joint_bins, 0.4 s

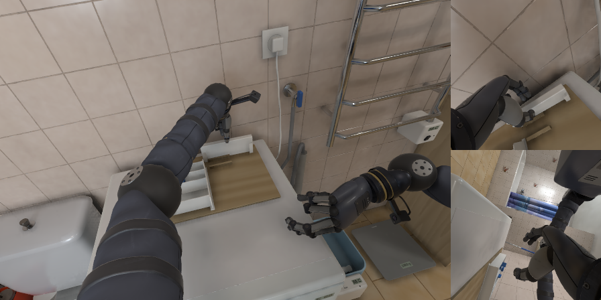R joints 33 42 -49 115 114 -49 -132, 421 10 129, 49 79 -37, -82 56 12, 64, tips 15 7 124, 24 87 125, 7 86 125, -10 40 66, -22 39 59. L joints 76 11 -68 42 46 -62 37, 777 132 96, 0 0 -100, -100 -6 0, 28, tips 15 -25 124, 24 -69 125, 6 -69 125, -10 -40 67, -22 -39 60. Torso joints 684. Base. Camera 148 146 548, 77 -1 -63, -11 -99 -12

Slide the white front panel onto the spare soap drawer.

128 128 128 128 128 128 128 171 128 128 128 128 128 128 128 128 128 128 128 128 128 128 128 122 126 128 124 125 135 128 45 128 123 128 128 133 128 128 133 128 128 128 128 128 128 128 128 128 128 128
